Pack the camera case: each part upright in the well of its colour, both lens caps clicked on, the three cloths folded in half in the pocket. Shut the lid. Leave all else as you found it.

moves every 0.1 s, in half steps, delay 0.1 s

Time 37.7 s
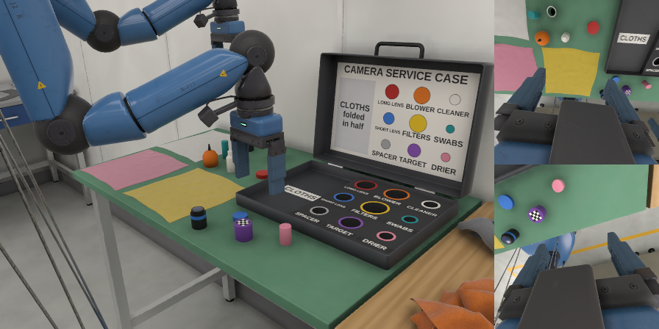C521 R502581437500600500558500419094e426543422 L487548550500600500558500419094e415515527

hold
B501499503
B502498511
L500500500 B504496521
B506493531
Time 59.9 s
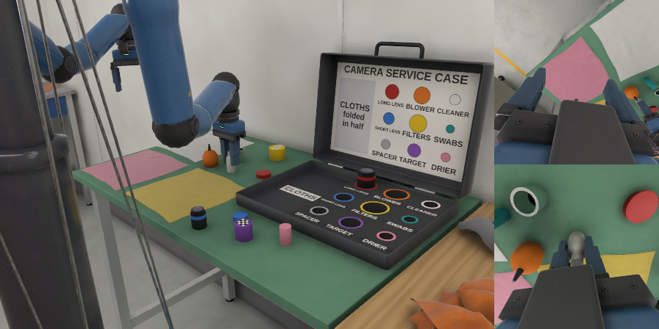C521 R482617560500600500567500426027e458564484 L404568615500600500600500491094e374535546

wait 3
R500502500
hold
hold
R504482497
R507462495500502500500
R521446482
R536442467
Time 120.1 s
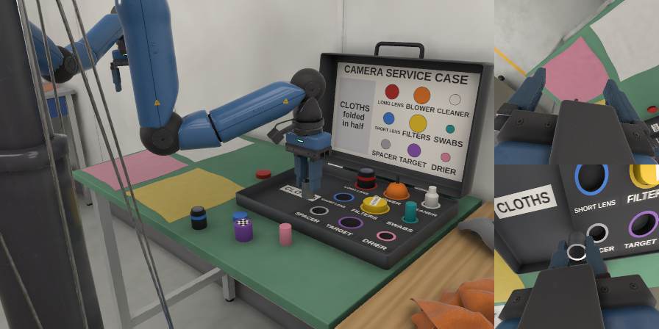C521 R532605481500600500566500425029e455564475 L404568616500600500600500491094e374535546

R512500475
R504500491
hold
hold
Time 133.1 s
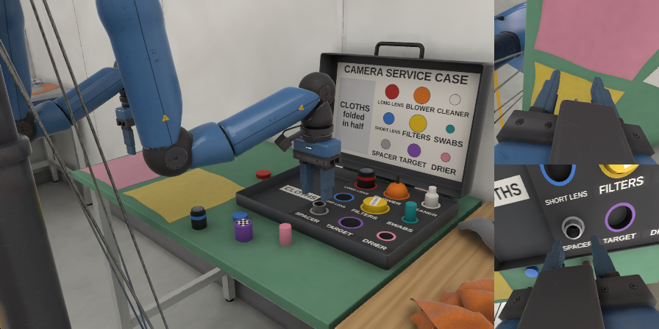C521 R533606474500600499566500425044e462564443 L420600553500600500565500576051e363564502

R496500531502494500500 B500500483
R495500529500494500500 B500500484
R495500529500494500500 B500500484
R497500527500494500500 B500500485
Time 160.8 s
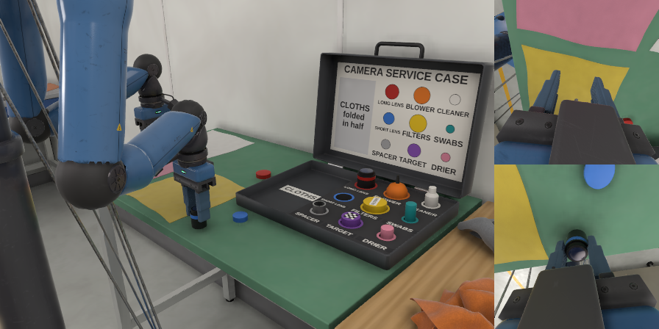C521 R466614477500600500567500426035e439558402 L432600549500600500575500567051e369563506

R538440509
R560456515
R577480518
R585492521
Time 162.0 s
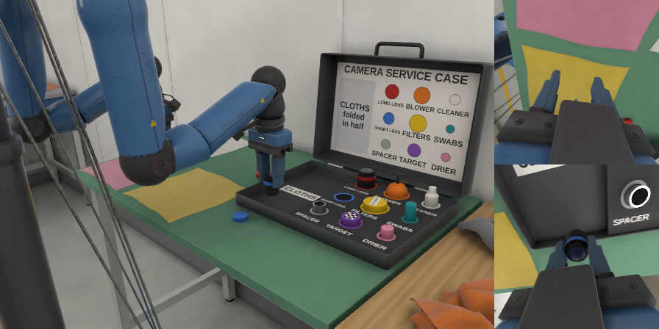C521 R514603489499600500567501426035e458564439 L432600549500600500575500567051e369563506

R585498519500500498500
R586498512
R585500508
R584504503
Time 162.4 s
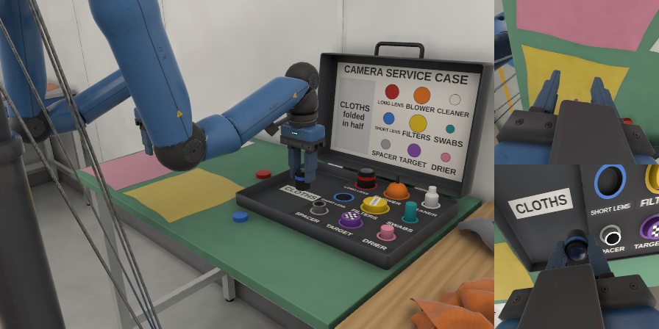C521 R533603493499600500567500426035e471561448 L432600549500600500575500567051e369563506

R583506497
R568504493
R548502495
R522500498
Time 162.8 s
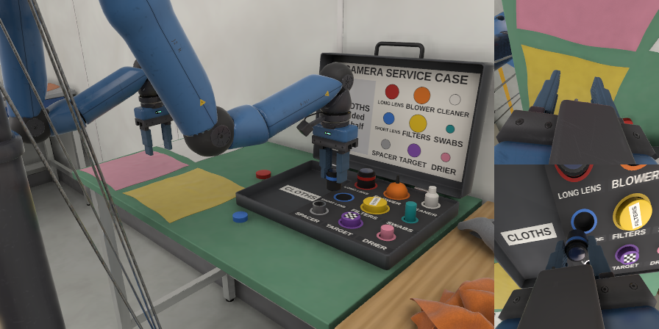C521 R549605492499600500567500426035e482557451 L433600549500600500575500567051e369563506

hold
hold
R498500500
R500500500
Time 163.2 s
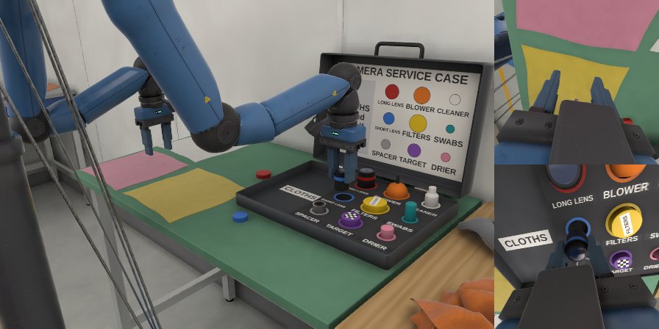C521 R551604492500600500567500426035e482556452 L432600549500600500575500567051e369564506

R502502500
R504506499
R506512501
R506520501
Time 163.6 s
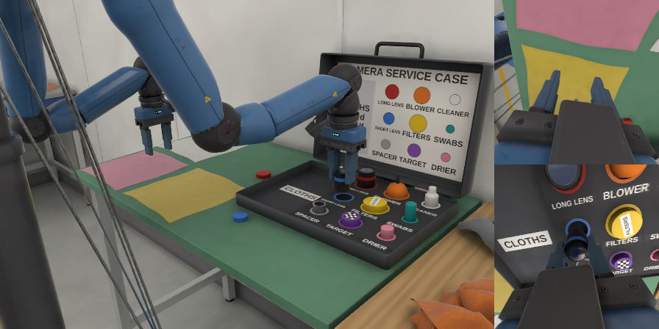C521 R551606492500600500567500426035e483556452 L433600549500600500575500567051e369564506

R506520501
R504516501
R502510500
hold
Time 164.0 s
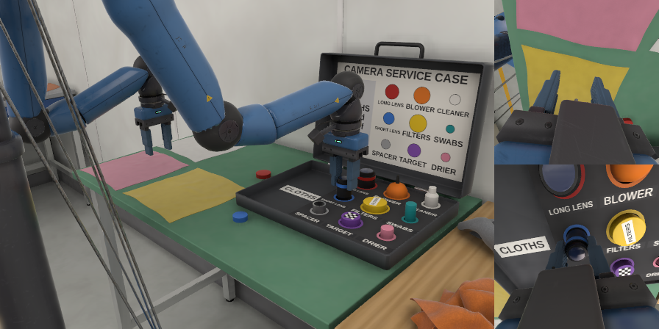C521 R552610492500600500567500426035e484556452 L433600549500600500575500567051e369564506

hold
hold
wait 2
R500502500
R500506500
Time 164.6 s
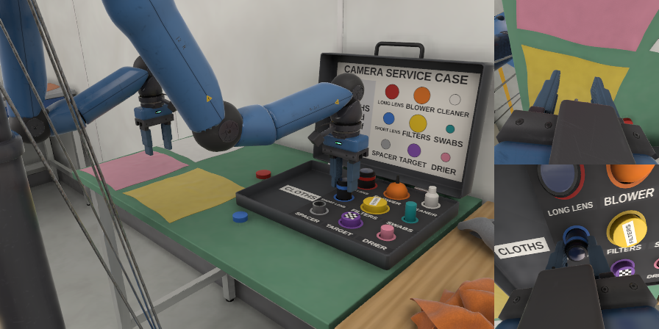C521 R552610492500600500567500426035e484556452 L432600549500600500575500567051e369564506

R498508500
R498510500
R500510500
R500508500
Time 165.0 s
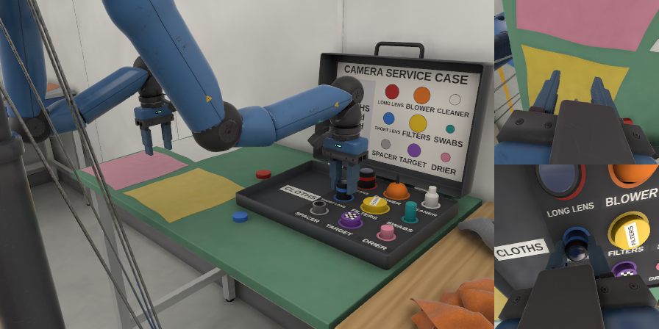C521 R552613492500600500567500426035e483556452 L432600549500600500575500567051e369564506

R500506500
R500508500
R500508500
R500508500
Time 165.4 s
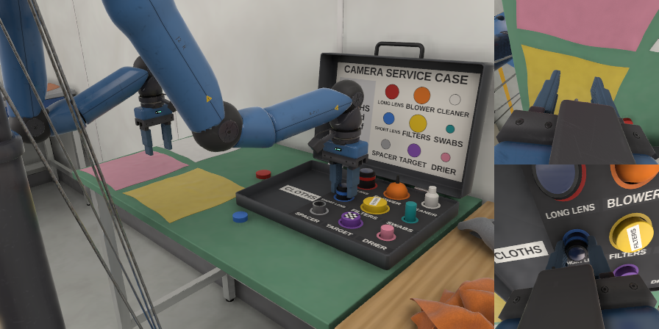C521 R552615492500600500567500426035e483556452 L432600549500600500575500567051e369564506

R498508500
R498508500
hold
R500504500
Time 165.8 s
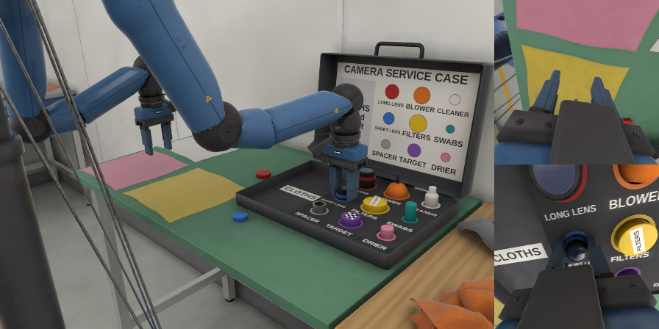C521 R552616492500600500567500426035e483556452 L432600549500600500575500567051e369563506

hold
hold
R500500500
hold
hold
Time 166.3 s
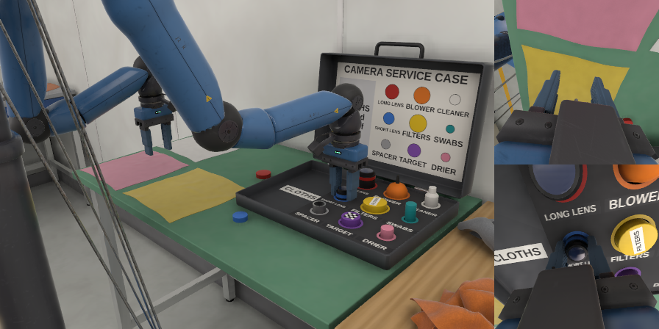C521 R552616492500600500567500426035e483556452 L432600549500600500575500567051e369564506

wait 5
R500500500500500500515
hold
hold
hold
hold
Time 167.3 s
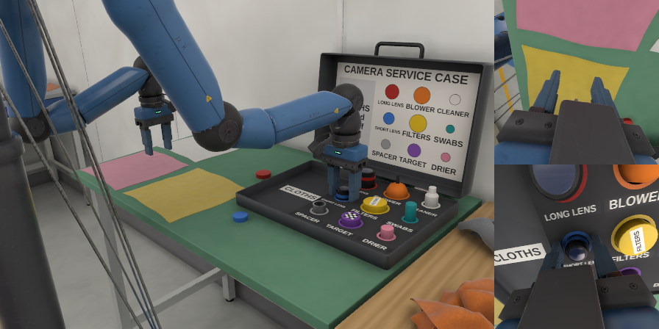C521 R552616492500600500567500426050e483556452 L432600549500600500575500567051e369564506

hold
R500490500
R498480500
R498466498
R496458499
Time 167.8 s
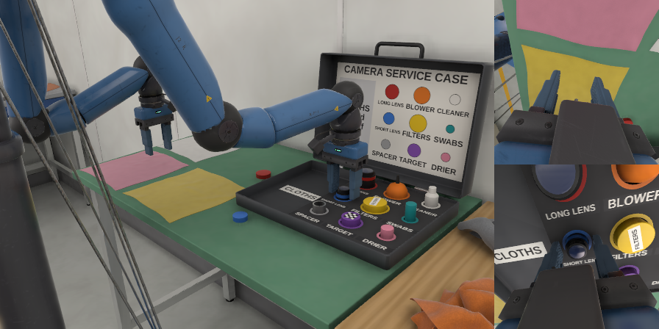C521 R552613492500600500567500426050e483556452 L432600549500600500575500567051e369564506

R494462499
R494472499500502500500
R496486499
R500496500500500500500
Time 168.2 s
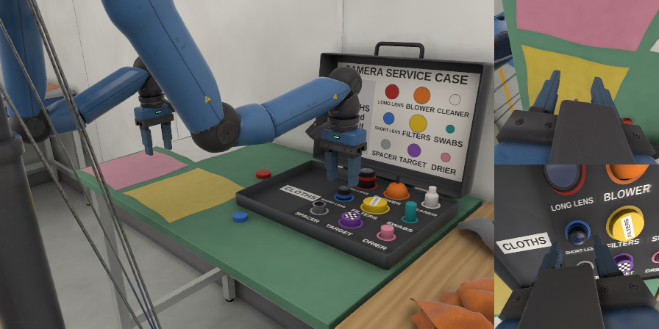C521 R551606492500600500567500425050e483556452 L432600549500600500575500567051e369564506

R500500500
hold
R496500499
R479498498
